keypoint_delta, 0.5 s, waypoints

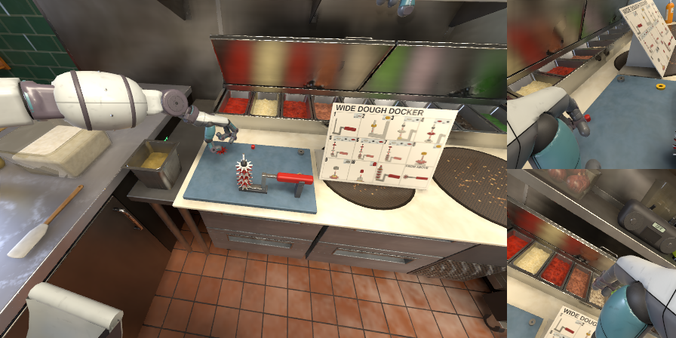R 271 39 472, 0 100 0, 25 0 97, 119, tips 21 -14 152, 30 130 154, 6 130 155. L -114 489 569, 23 95 -19, -73 3 -69, 23, tips 24 -27 134, 25 -87 135, 9 -54 91. Base. Head 14 48. Camera 1499, 0 74 67, 100 0 0

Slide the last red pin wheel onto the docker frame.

R500500500500500501500499501 L470574573490500502492500486t500499499i500500500m499500501 B500500500 E500499
